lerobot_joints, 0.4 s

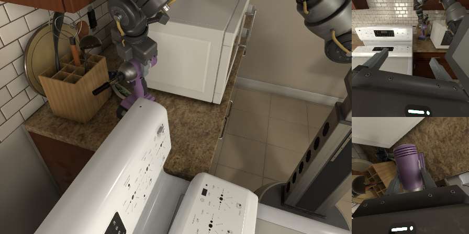R joints -13 130 -31 81 -71 33 96, 227 -775 234, -33 -17 -93, 28 92 -27, 51. L joints 63 44 -26 139 -53 13 -89, 381 67 362, 3 -98 -18, -97 1 -23, 110. Torso joints 777. Camera 771 -491 621, -69 -21 -69, -32 95 3
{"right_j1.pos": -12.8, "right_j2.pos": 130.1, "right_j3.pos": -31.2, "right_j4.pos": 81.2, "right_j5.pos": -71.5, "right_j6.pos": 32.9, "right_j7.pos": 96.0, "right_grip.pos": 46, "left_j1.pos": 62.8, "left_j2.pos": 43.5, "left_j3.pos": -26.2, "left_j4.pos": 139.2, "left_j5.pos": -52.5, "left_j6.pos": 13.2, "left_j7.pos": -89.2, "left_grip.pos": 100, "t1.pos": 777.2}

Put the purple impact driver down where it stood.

{"right_j1.pos": 1.3, "right_j2.pos": 132.1, "right_j3.pos": -44.2, "right_j4.pos": 92.5, "right_j5.pos": -70.5, "right_j6.pos": 34.6, "right_j7.pos": 112.2, "right_grip.pos": 38, "left_j1.pos": 62.4, "left_j2.pos": 43.9, "left_j3.pos": -25.9, "left_j4.pos": 139.4, "left_j5.pos": -52.3, "left_j6.pos": 13.4, "left_j7.pos": -89.3, "left_grip.pos": 100, "t1.pos": 778.5}
